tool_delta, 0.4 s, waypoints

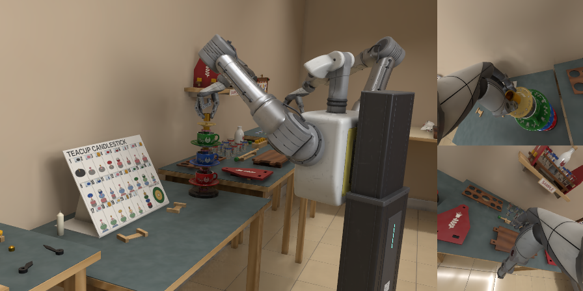R 365 239 2115, 0 100 0, -76 0 65, 104, tips 9 -10 133, 25 112 135, 7 113 135, -11 113 131. L -40 223 1860, 0 100 0, 100 0 7, 19, tips 15 -30 134, 26 -65 136, 6 -65 135, -11 -46 60. Base. Camera 570, 1 19 98, 100 -5 0

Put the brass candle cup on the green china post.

R500500500500500500500 L502501504500500500485t501469488i496516494m500515493r500500500 B500500500
